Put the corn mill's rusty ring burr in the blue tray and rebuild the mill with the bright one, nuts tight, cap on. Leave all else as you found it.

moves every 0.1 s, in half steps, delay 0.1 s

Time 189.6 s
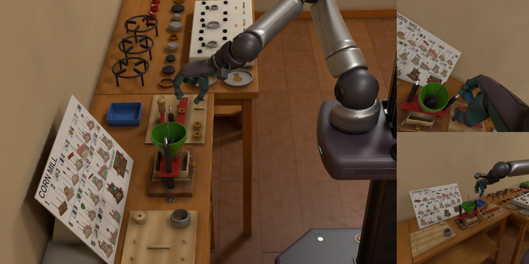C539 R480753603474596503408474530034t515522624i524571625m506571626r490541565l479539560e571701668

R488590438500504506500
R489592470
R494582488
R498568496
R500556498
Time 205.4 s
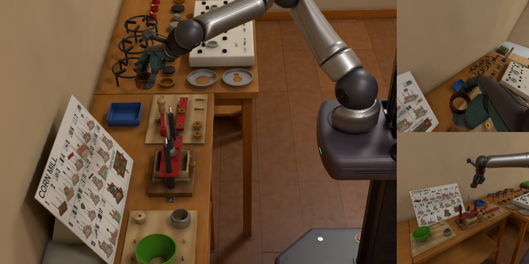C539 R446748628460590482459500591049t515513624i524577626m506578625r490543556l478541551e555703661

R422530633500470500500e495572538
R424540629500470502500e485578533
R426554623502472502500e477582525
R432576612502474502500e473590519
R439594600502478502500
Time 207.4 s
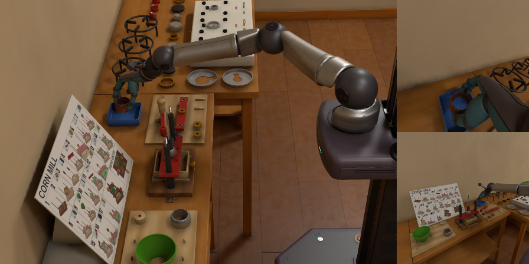C539 R421801668468590470432500574049t516513624i524577626m506577625r490543556l478541551e546744668

R502496498
R502494496
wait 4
R502514498t500518497
R502530496
R504544496e494528496
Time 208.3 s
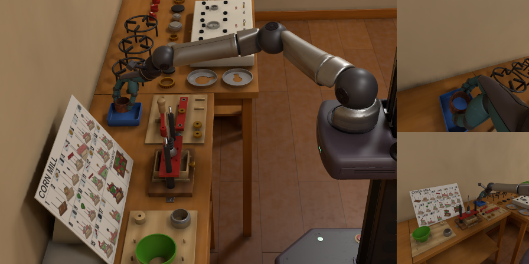C539 R421801668468590470432500574049t516513624i524577626m506577625r490543556l478541551e546744668

R502544496
R502540498
R502534498
R504524498
hold
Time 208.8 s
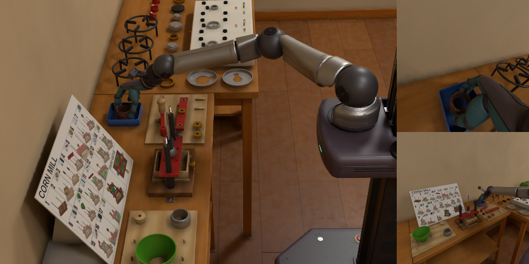C539 R421810668468590470432500574049t515513624i524577626m506577625r490543556l478541551e546749668

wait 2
Rt502514499i499493499m500493499
Rt501505500i500498500m500498500
Rt500499500i500501500m500501500
Rt500497500i500503500m500503500
Rt500496500i500505500m500505500
Rt500495500i500508500m500508500r500498504l500500503
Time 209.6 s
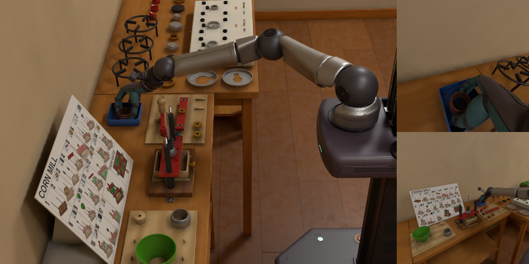C539 R421811668468590470432500574053t515511624i524579626m507579626r490543556l478541551e546750668

Rt500498500i500505500m500508500r500499504l500499503
Rr500498507l501498506
R500496500t500501500m499504499l500499504
R500478500m499502499r500500503l500500503
R502458498r500500502l500500502
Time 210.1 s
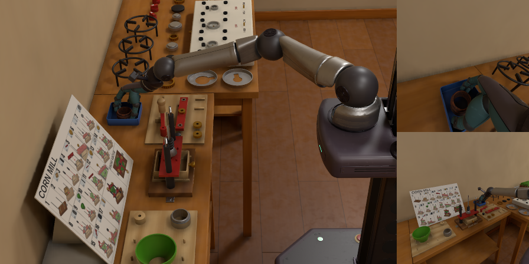C539 R421811668468590470432500574064t515508624i524585626m506588625r490540563l478540557e546749668

R504438496m500499500r500500502
R506424492m500497501
R509406482r500500502l501500501e512452508
R513386470e512444508
R519372459e518434507
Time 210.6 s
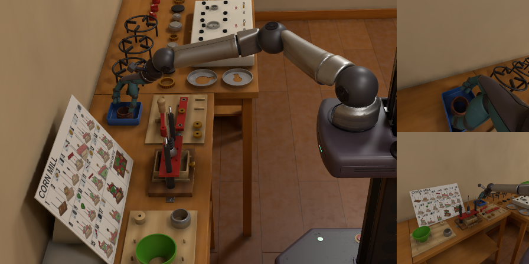C539 R422798666468590470432500574063t515508624i524585626m506586626r490541566l479540559e547741669

R522364453e516424503
R524362445e516422499
R528362439e518424497
R532368429500498500500e514426494
R535376421e518426491
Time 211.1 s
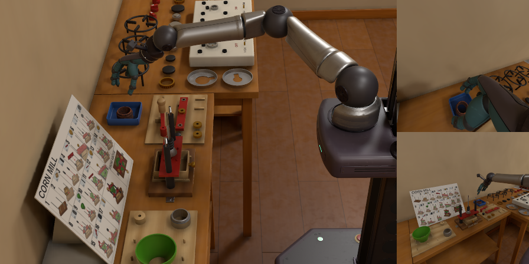C539 R426773657468590470432500574063t515508624i524585626m506586626r490541566l479540559e551726669

R541388409e516426487
R545398398e514432486
R550412388500498500500e511436484
R552424380e511440482
R556440374e505444478
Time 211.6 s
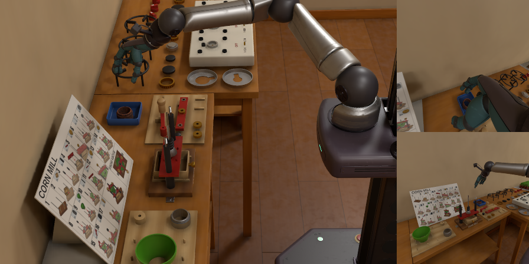C539 R432754641468590470432500573063t515508624i524585626m506586626r490541566l479540559e553715667

R558452368500498500500e503448476
R559466364e495454472
R559478362498498500500e491458470
R561486362498498500500e485462466
R561490364e481464463
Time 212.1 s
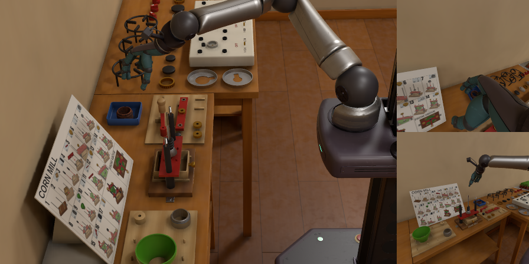C539 R444745613467589470431500573063t515508624i524585626m506586626r490541566l479540559e553704662

R561492362500496500500e475466457
R561494362e468466451
R561494362e464466445
R561496362e460468439
R561498362498498500500e458470433
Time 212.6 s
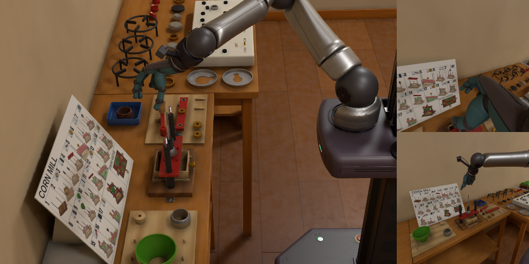C539 R455743586468589469430500572063t515508624i524585626m506586626r490541566l479540559e548697652

R559504362e456474429
R559516366500496500500e451480424
R558532370e447488420
R554556378e443500420
R548578392498498500500e439514422
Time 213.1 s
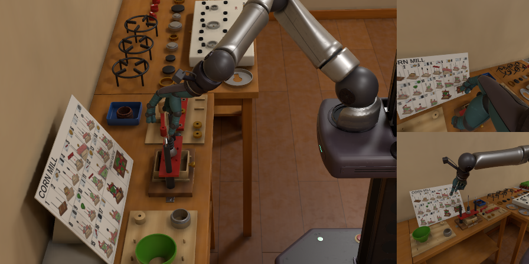C539 R465745563468589468429500571063t515508624i524585626m506586626r490541566l479540559e540693641

R541604411e438530432
R534620433e438542440
R524634455e440554452
R517642471e445562460
R510646486e449570468
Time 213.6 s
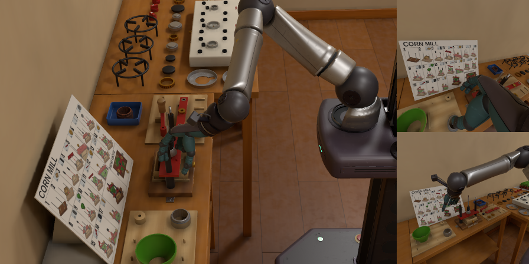C539 R472768545468589468429500570063t515508624i524585626m506586626r490541566l479540559e526701626

R506646494e453572474
R504636498e457572477
R504620502e463568479
R504596502e471558483
R504572502
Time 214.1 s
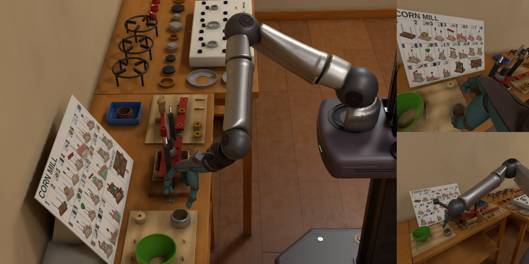C539 R473792543468589467429500570063t515508624i524585626m506586626r490541566l479540559e519712623

R502544502
R502522502
hold
hold
hold
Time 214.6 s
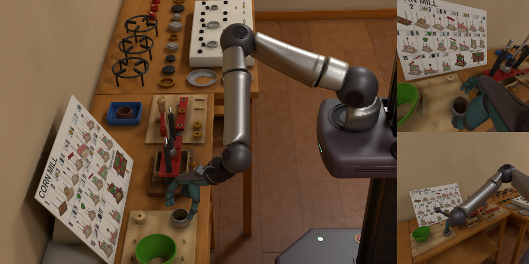C539 R473802543468589467429500570063t515508624i524585626m506586626r490541566l479540559e517717621

hold
hold
hold
R502498504
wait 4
R502518504e500518500
R502538506e496530498
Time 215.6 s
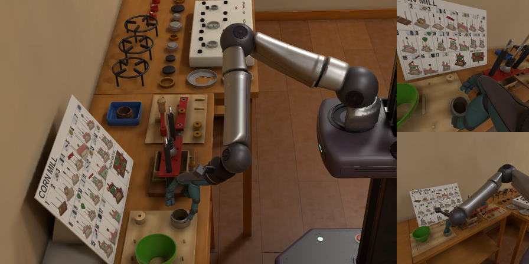C539 R473802544468589467429500570063t515508624i524585626m506586626r490541566l479540559e517718621

R502550506e492536496
R502546504e490532494
R502532502
hold
R502508502
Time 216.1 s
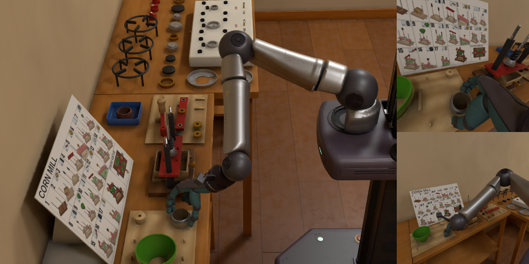C539 R473810544468589467429500570063t515508624i524585626m506586626r490541566l479540559e516723620

hold
hold
hold
Rt500505500i500497500m500495500
hold
Rt500505500i500496500m500495500
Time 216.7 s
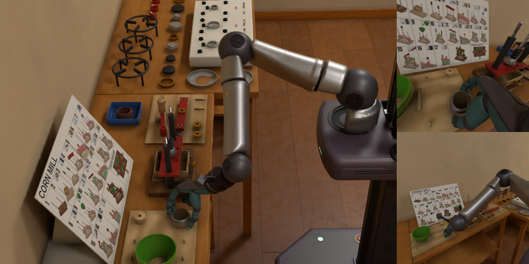C539 R473810544468589467429500570058t515510624i524584626m506583626r490541566l479540559e515723620

Rt500504500i500496500m500495500
Rt500504500i500496500m500494500
Rt500499500i500495500m501500500
Rt501500500i500499500m500499500
R502498500t501507499i500497499m500496498r500500499
Rt501515498i499495499m500492498r500500497l500500498
Rt501519498i499492499m500491498
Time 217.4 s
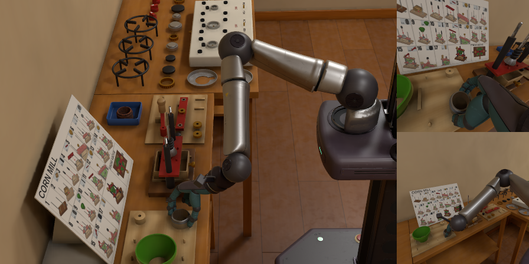C539 R473810544468589467429500570052t515512624i524579626m506579626r490541566l479540559e515723620

Rr500500497l501500497
Rt501518497i499491499m500490498r500500497
Rr500500497l501500498
Rr500500497l500500498
hold
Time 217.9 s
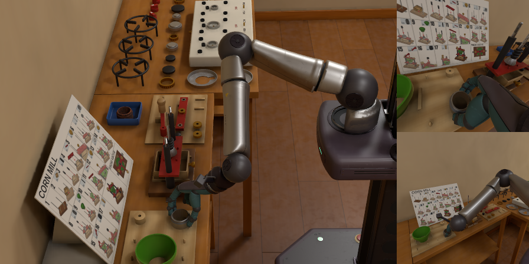C539 R473810544468589467429500570049t515514624i524579625m506578625r490540561l479540555e515723620

Rr500500497l500500498
hold
Rr500501497l500501498
R502494502
R502474502
R502446502r499501499l500501499
R502414502500504500500
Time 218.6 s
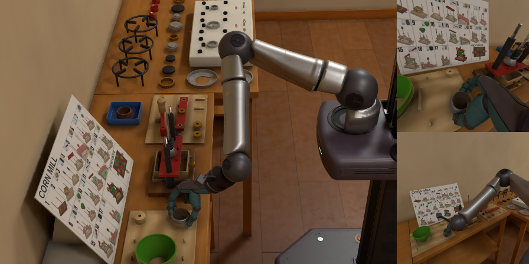C539 R473808544468589467429500570049t515514624i524578625m506578625r490541557l479541552e516721621

R502392502500508500500e524440509
R502370500500512500500r500502499e528434507
R504356500500516500500e532430503
R504348504500520500500e536424501
R504344508500522500500e538426499
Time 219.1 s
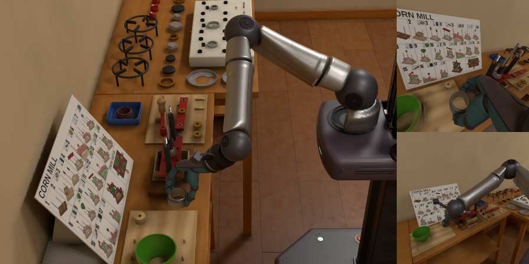C539 R473784544466589470435500576049t515514624i524578625m506578625r490543556l478542551e522708622

R503344516500524500500e542428503
R499348528500526500500e544432506
R496356550500528500500e549436516
R492366570500532500500e553442526
R491388596500534500500e553452540
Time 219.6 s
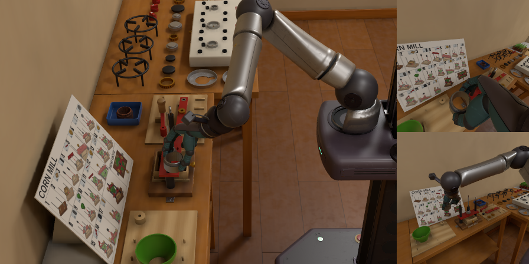C539 R472756551461589477449500586049t515514624i524578625m506578625r490543556l478542551e530695624

R488410616500536500500e556462550
R485438633500536500500e554474560
R481460643500534500500e552484564
R481476649500534502500e550492564
R481490649500532502500e546498562
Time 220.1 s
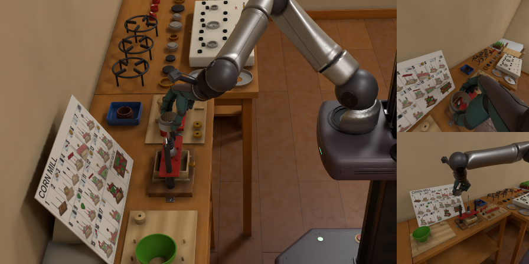C539 R468744575457589486470500595049t515514624i524578625m506578625r490543556l478542551e541690635

R484522631500528502500t500518497e532510555
R488556604500524500500e514522544
R492586566e493532528
R497600534e479538517
R500604514e470540509
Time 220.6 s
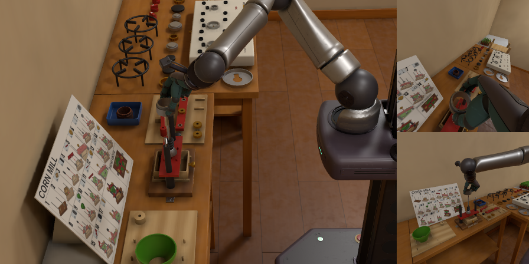C539 R466754595455589493484500599049t514514624i524578625m506578625r490543556l478542551e544694644

R502606504e464544503
R504608502e462548501
R504608500e462550499
R504606500e462550497
R504602500e464550495
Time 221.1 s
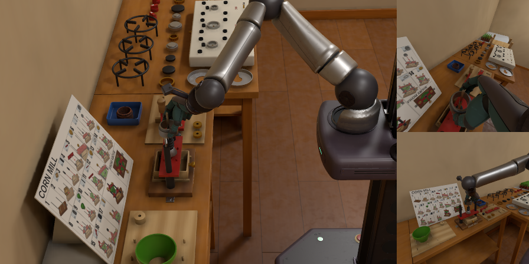C539 R465773595455589493485500599049t514514624i524578625m506578625r490543556l478542551e538701644

R504588500e468546495
R502568500
R502542502
Rt502518498
hold
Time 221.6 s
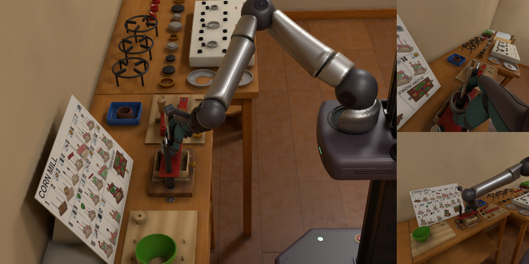C539 R465788595455589493485500599049t514514624i524578625m506578625r490543556l478542551e533709644

hold
hold
R502498500
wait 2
R502502500500500496500
R502508500500500494500
R502512502498500492500
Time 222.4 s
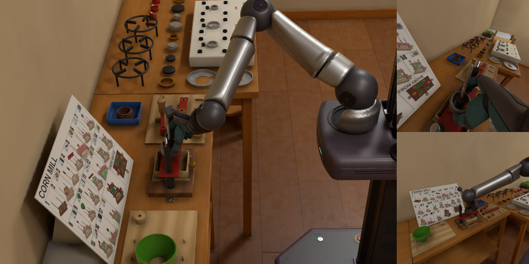C539 R466789595456589493485500599049t514514624i524578625m506578625r490543556l478542551e532709644

R502514502t503518497
R502512502
R502512502
R502508500
hold
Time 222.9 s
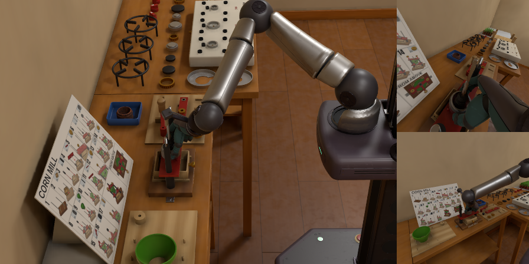C539 R466792595459591492485502599049t515514624i524578625m506578625r490543556l478542551e531711644

hold
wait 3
Rt500509499i500496499m500495499
Rt499500500i500499500m500499500
Rt500498500i500502500m500502500
Rt500496500i500504500m500504500
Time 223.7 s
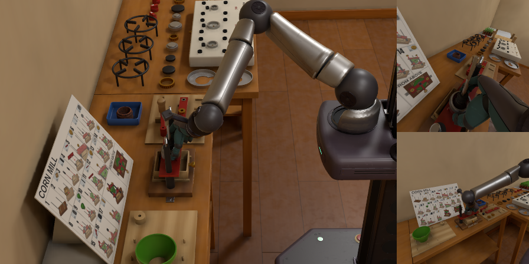C539 R466792595459591492485502599051t515512625i524579625m506578626r490543556l478542551e531711644

Rt501493500i500509500m500509500r500499502l500499501
Ri500507500r500496504l501497503
Rt500497500i500504500m500504500r500499505l501498505
Rr500499503
R508492500t500501500r500501504l500500502
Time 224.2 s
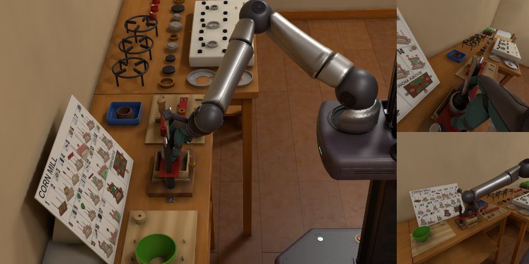C539 R466792595459591492485502599066t515506625i524587625m506587626r490541560l479539555e531711644

R516476499r500500503l500500502
R536458499r500501503e520478509
R560442500r500500502l500500502e535462515
R586434497r500500502e545452518
R610430496l500500502e557442520
